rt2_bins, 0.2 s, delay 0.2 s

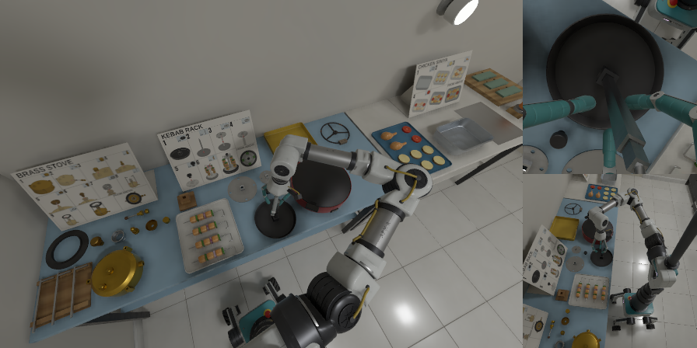R 422 -264 118, -1 9 -100, 17 98 9, 36, tips 0 -24 200, 22 12 199, -21 12 200. Base. Camera 139 -45 930, 46 -27 -85, -50 -86 0

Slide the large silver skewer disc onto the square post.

0 162 135 123 130 128 128 202 128 128 128 128 128 128 128 128 128 128 128 128
